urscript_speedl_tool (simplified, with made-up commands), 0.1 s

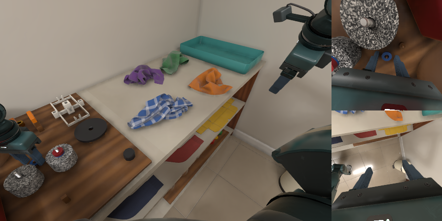R 312 207 372, 15 90 41, 65 -40 65, 84. L -428 457 274, 0 100 0, -100 0 5, 42. Base. Camera 1332, 0 66 75, 100 0 0

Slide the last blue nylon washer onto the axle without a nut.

right: speedl(in_tool([0.000, 0.000, 0.000, 0.00, 0.00, 0.00]), a=5)
right: rq_move(60)
left: speedl(in_tool([0.000, 0.000, 0.000, 0.00, 0.00, 0.00]), a=5)
left: rq_move(249)
set_base([0.000, 0.000, 0.00])
